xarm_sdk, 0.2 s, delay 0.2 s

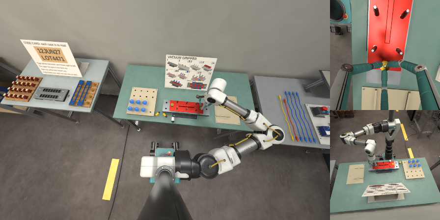R 457 -302 122, 0 0 -100, 87 -49 0, 14, tips 0 -13 200, 11 6 200, -13 6 200. Base. Camera 102 -8 955, 36 1 -93, 1 -100 -1
arm.set_servo_cartesian([456.9, -301.8, 122.4, -179.9, -0.2, 60.4])
arm.set_gripper_position(67)
arm.move_thumb(0.0, -12.8, 199.8)
arm.move_index(11.5, 6.3, 199.7)
arm.move_middle(-12.8, 5.6, 200.2)
base.move(0.0, 0.0, 0.0)

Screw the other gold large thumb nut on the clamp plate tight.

arm.set_servo_cartesian([456.9, -302.1, 121.9, -179.9, -0.3, 121.3])
arm.set_gripper_position(61)
arm.move_thumb(0.0, -12.8, 198.9)
arm.move_index(11.7, 6.2, 199.6)
arm.move_middle(-10.4, 6.1, 199.2)
